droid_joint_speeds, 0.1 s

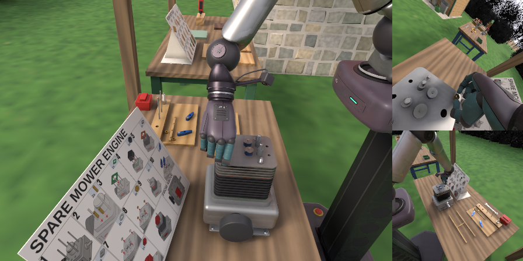R joints 4 48 25 100 36 32 -108, 483 228 216, 0 0 -100, 0 100 0, 7, tips 17 31 106, 18 63 108, 7 44 74, -10 41 66, -22 39 59. Torso joints 785. Base. Camera 527 687 628, 4 -81 -59, -100 -6 3

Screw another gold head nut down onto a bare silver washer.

[0.00, 0.00, 0.00, 0.00, 0.00, 0.00, 0.00, 0.93, 0.000, 0.000, 0.000, 0.000, 0.000, 0.000, 0.000, 0.000, 0.000, 0.000, 0.000, 0.000, 0.000, 0.000, 0.000, 0.000, 0.000, 0.000, 0.00]
